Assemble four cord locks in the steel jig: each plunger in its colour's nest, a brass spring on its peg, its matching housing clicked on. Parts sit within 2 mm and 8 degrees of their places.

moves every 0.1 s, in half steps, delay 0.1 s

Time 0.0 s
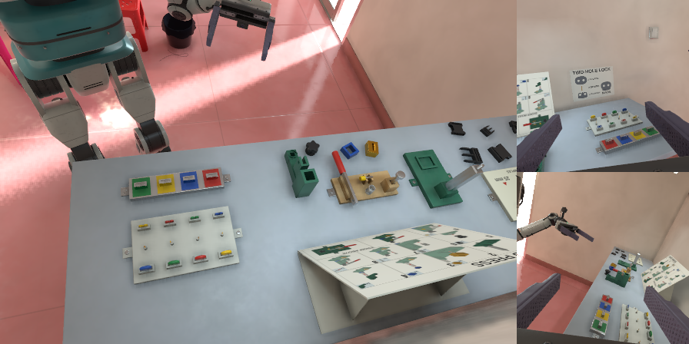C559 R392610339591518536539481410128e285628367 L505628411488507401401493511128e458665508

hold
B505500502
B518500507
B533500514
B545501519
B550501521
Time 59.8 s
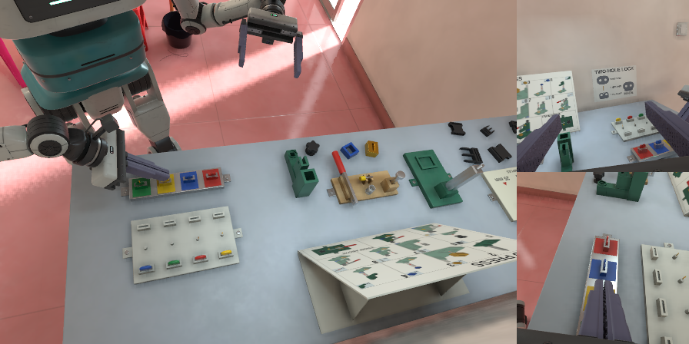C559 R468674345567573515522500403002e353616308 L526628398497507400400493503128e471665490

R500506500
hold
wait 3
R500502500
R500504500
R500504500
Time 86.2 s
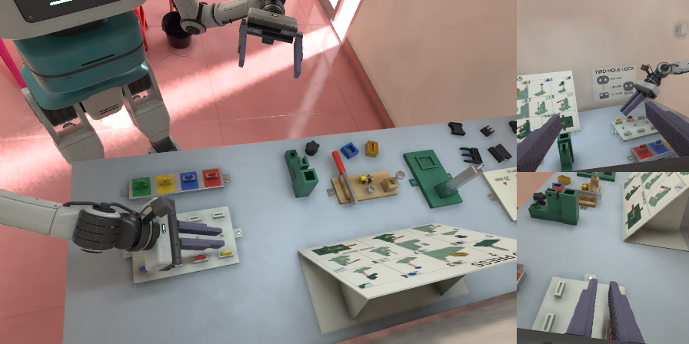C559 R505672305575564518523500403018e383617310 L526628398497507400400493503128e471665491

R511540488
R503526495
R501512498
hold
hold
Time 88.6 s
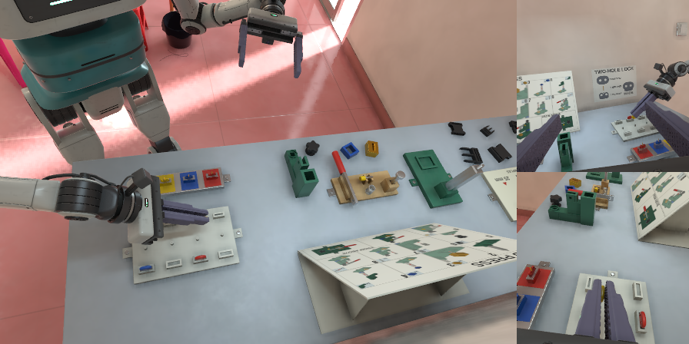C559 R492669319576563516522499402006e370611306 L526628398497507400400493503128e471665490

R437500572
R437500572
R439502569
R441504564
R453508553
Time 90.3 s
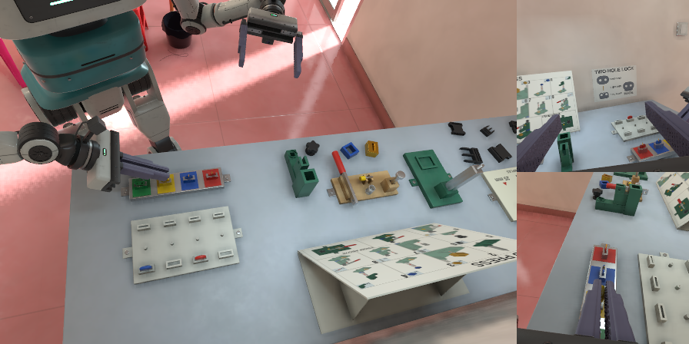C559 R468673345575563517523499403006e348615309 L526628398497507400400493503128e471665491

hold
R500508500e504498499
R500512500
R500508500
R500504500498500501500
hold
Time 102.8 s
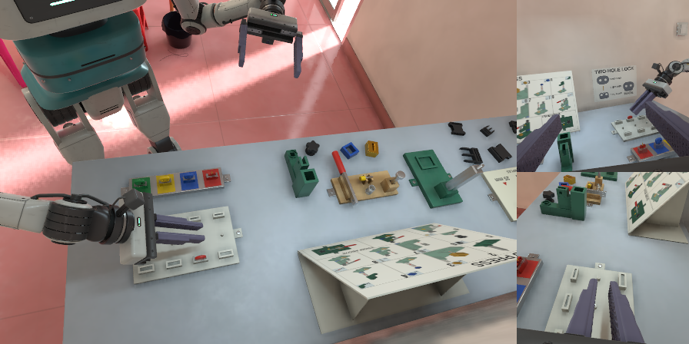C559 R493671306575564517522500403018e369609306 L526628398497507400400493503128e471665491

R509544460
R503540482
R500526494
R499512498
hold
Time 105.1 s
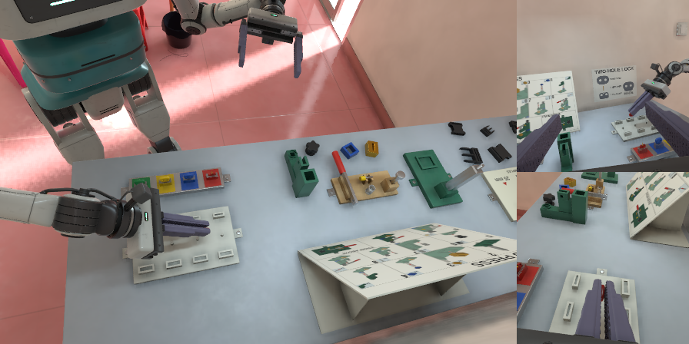C559 R495669313576563517522499402006e372609306 L526628398497507400400493503128e471665491

R505500598e529446500
R505500596500500500500e528472503 Le498504494
R505504596
R504504595
R504504580500500500500
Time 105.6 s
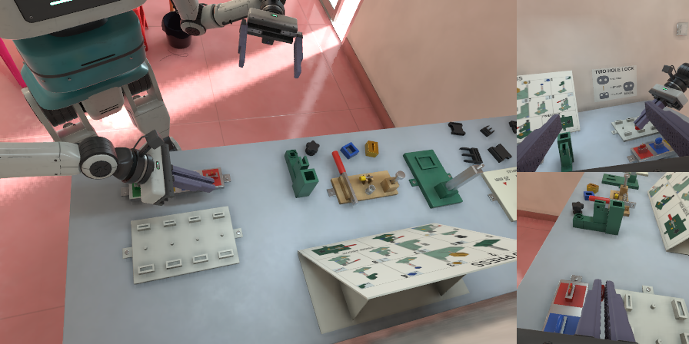C559 R496670341576563517523499403006e377601306 L526628398497507400400493503128e471665490

R505506561
R504508534
R502510514
hold
R500502500
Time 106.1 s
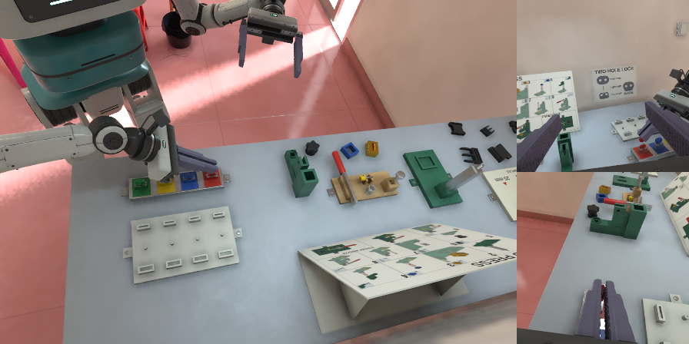C559 R497672352576563517523499403006e380611308 L526628398497507400400493503128e471665490

hold
hold
hold
R500506500
R500510500
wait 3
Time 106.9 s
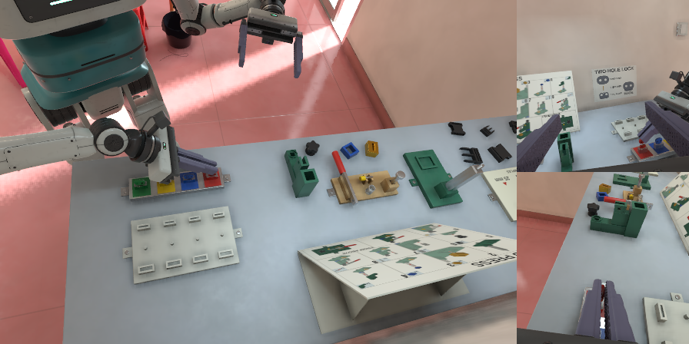C559 R497673352576563517523499403006e380612309 L526628398497507400400493503128e471665490

R500508500e502498499
R500514500
R500508500
hold
hold
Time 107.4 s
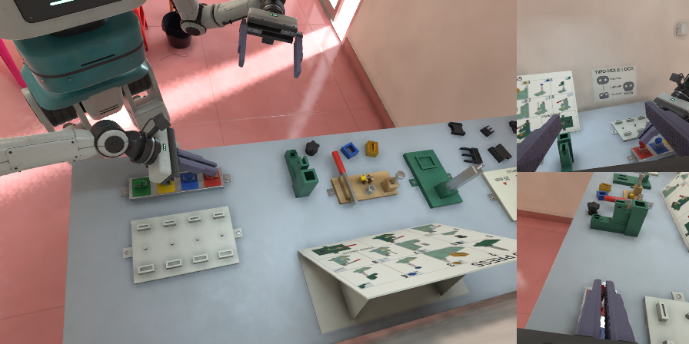C559 R497674352576563517523499403006e381612309 L526628398497507400400493503128e471665490

R499504498
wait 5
R501504496
hold
hold
hold
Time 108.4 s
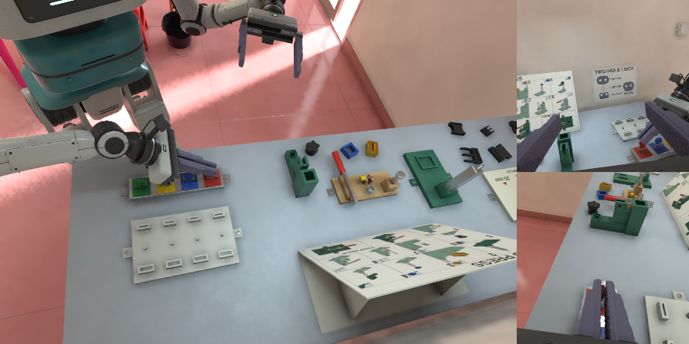C559 R497675352576563517523499403006e381612309 L526628398497507400400493503128e471665490

R499502498
R500506500
hold
R499504498
R499504498
R499508498
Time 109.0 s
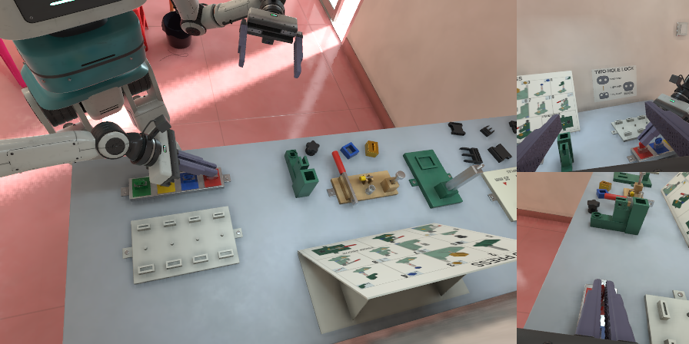C559 R497676352576563517523499403006e381613309 L526628398497507400400493503128e471665490

hold
hold
hold
R499502498500500500512
hold
hold
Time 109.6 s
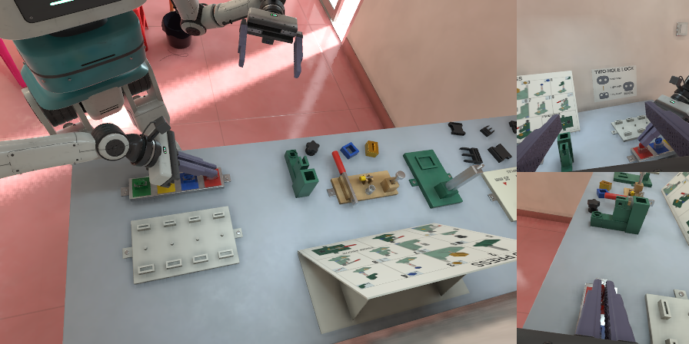C559 R497676352576563517523499403006e380614309 L526628398497507400400493503128e471665490

hold
R501498504499500502500
R503490503496500514500
R502482501495500526500
R502480501493500533500
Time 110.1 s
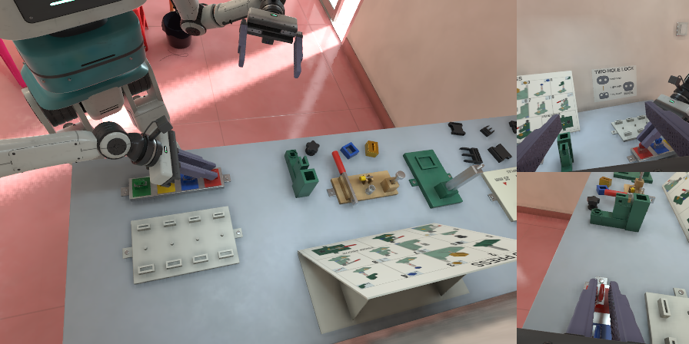C559 R497676352573566516523499403018e383611309 L526628398497507400400493503128e471665490

R500482500493500533500e561424516
R498490501493500533500e554440522
R498500501493500533482e551460525
R498502501492500531500 Le498500501
R496504499493502533500
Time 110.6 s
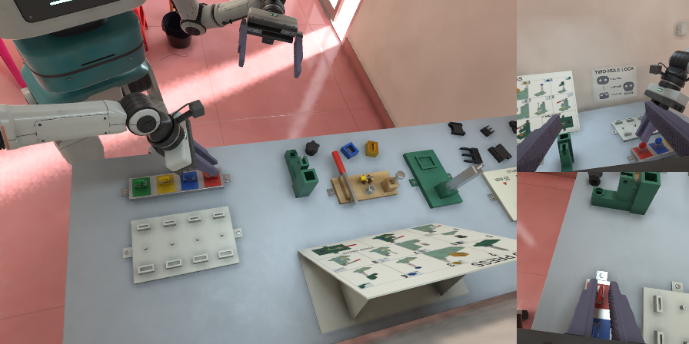C559 R497673352549586511523499403018e399593314 L526628398497507400400493503128e471666490

R496502499495502533500
R496506499494500531500
R498504499492500531500
R496504501492500531500
R498504501492500531500
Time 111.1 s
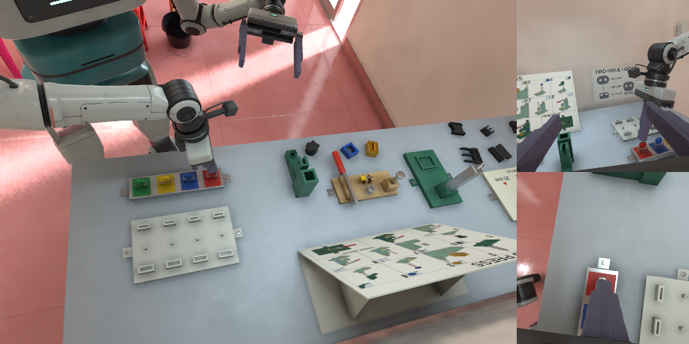C559 R496674351520598505522500403000e413590324 L526628398497507400400493503128e471665490

R498508499494500529500
R498510501497500518500
R500512500
R498516499498500501500
R498520499
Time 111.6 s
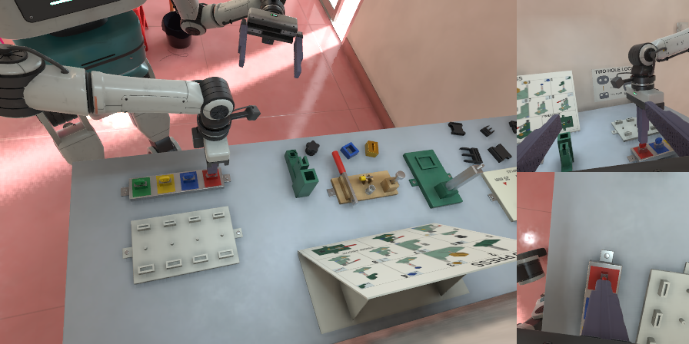C559 R495676352500600501523500403000e424592335 L526628398497507400400493503128e471665490

R496528501499500502500
R494534500
R494536500
R494532500
R498518499
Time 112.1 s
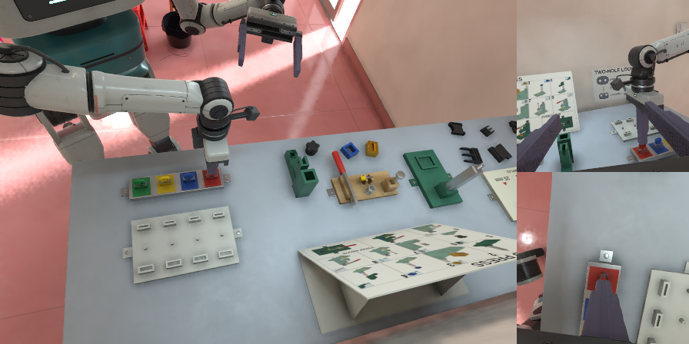C559 R495676352500600499522499403000e424592335 L525627398497507400400493503128e471665490

R500502500502500501500
R500494500
R500488500
hold
hold
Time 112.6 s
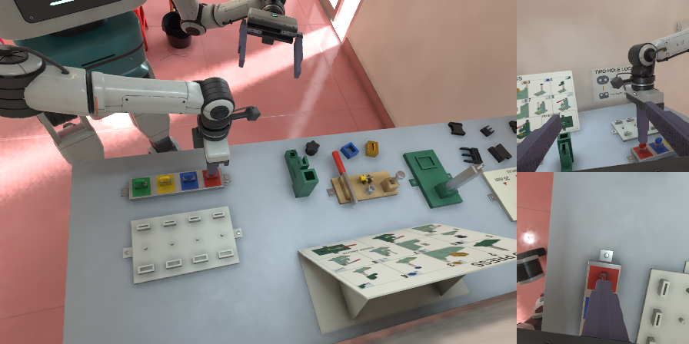C559 R495675352500600500522500403000e424592335 L526628398497507400400493503128e471665490

hold
R475496493
R449494488
R439496484
R442502487
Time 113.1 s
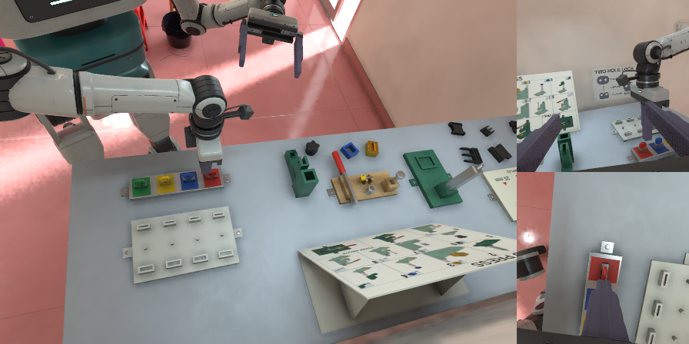C559 R490674350500600500522500403000e419590330 L526628398497507400400493503128e471665490

R460504493
R480504497
R493508498
R499512498
R500516500
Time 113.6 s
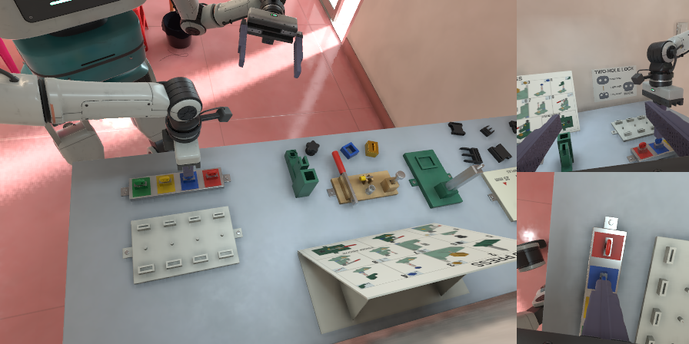C559 R481675348500600500522500403000e412588323 L526628398497507400400493503128e471665490

R496520501
R494528502499500502500
R494536500
R494536500
R494532500
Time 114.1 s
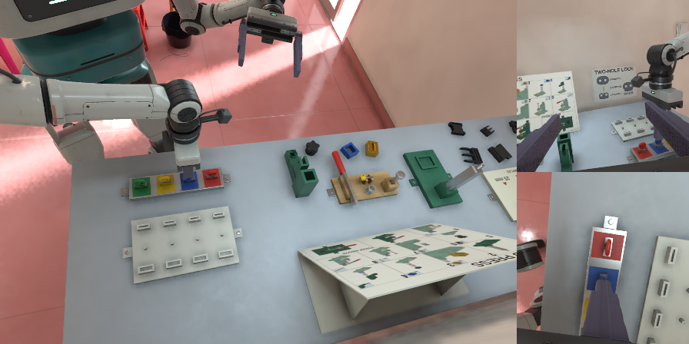C559 R481676348500600499522499402000e413589324 L525627398497507400400493503128e471665490

R496518501
R500502500502500501500
R501494502
R501488502
hold
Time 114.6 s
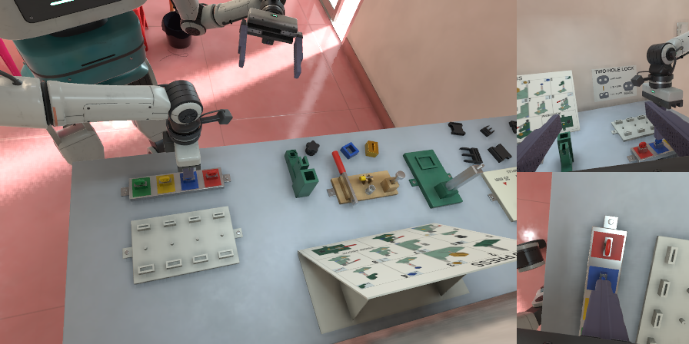C559 R481676348500600500522500402000e412589324 L526628398497507400400493503128e471665490

hold
hold
R475496493
R449494488
R437498485
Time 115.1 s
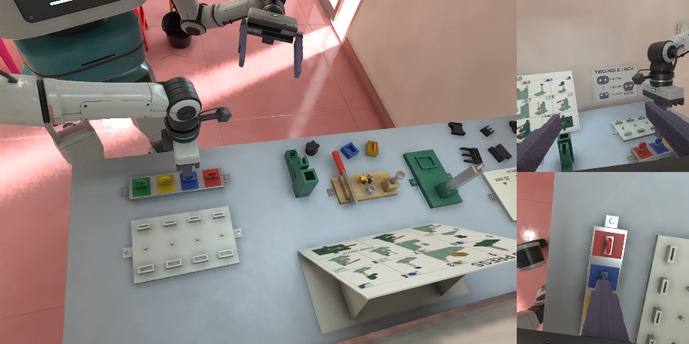C559 R479674348500600500522500403000e411587322 L526628398497507400400493503128e471665490

R442502487
R462504492
R482504495
R493508498
R498512501
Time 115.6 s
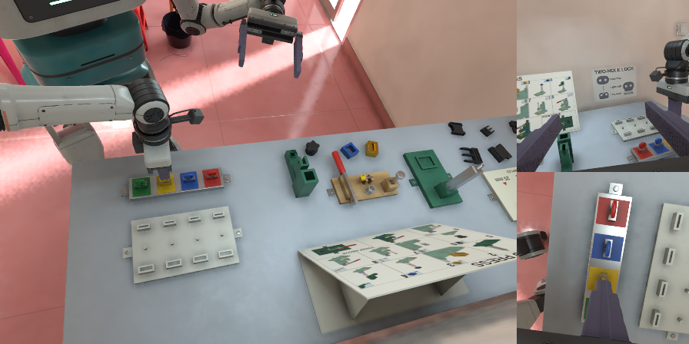C559 R466674345500600500522500402000e400585316 L526628398497507400400493503128e471665490

R498516501
R496520499
R494528500499500502500
R492536500
hold
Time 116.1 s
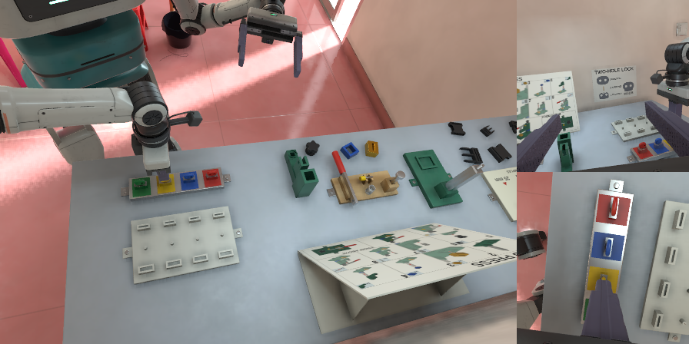C559 R466676345500600500522500402000e401586316 L525627398497507400400493503128e471665490

R492532500
R496518499
R499502498502500501500e501492502
R500494500e498490501
R500488500
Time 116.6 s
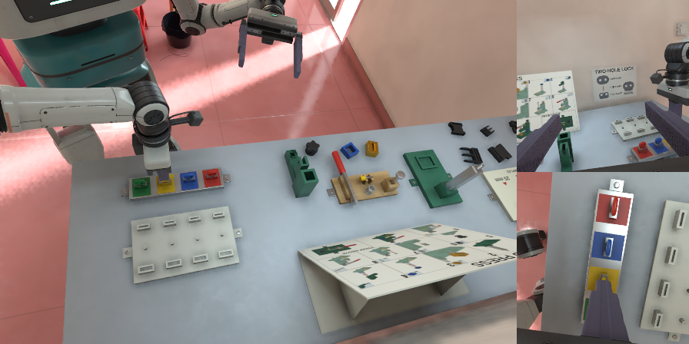C559 R466676345500600500522500402000e401585316 L526628398497507400400493503128e471665490

R500490500
hold
hold
R476496494
R449494488
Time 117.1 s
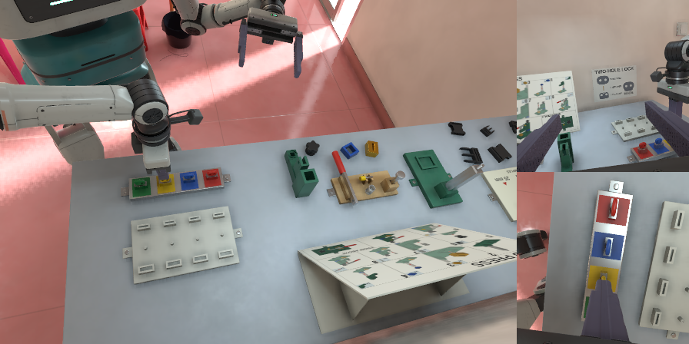C559 R466675345500600500522500402000e400585316 L526628398497507400400493503128e471665490

R437498485
R442504487
R462504492
R482504497
R494508500
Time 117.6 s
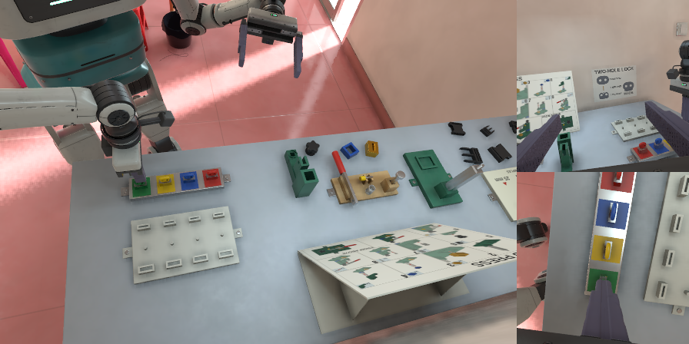C559 R452674341500600500522500402000e388583310 L526628398497507400400493503128e471665490

R498512501
R498516499
R496520499
R494528500501500502500
R492534500501500504500
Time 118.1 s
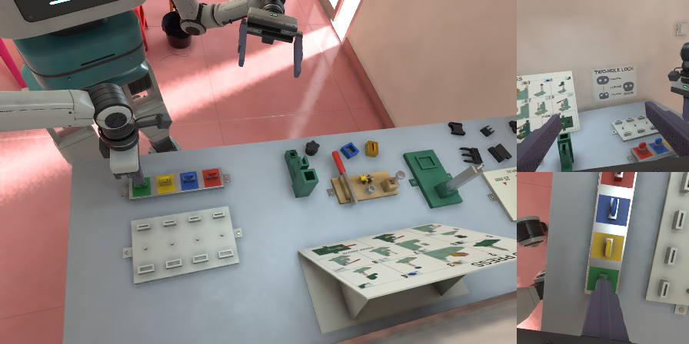C559 R452676341501600500522500403000e388584310 L526627398497507400400493503128e471665490

R492534500
R492532500
R496516499501500502500
R498502501
R500494500
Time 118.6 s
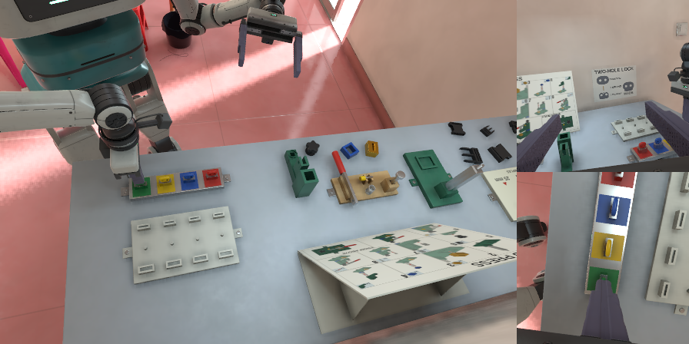C559 R452676341500600500522500403000e388584310 L526628398497507400400493503128e471665490

R500488500
hold
R500496500
hold
hold
R499478498504500484540
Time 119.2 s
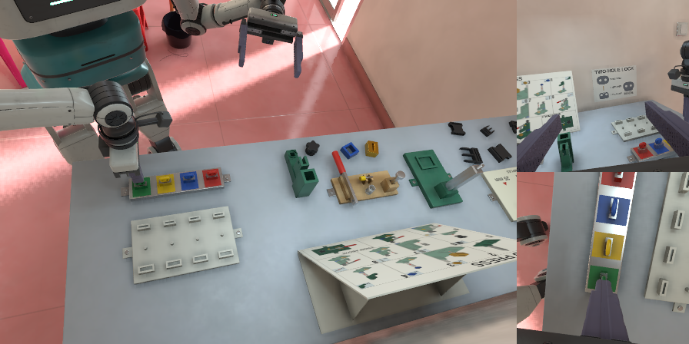C559 R451674341500600500522500403000e388583310 L526628398497507400400493503128e471665490

R499458496507500467540
R495452495508500462540e399488483
R495458497509500464540
R496462495509500464540
R493466491508500462540
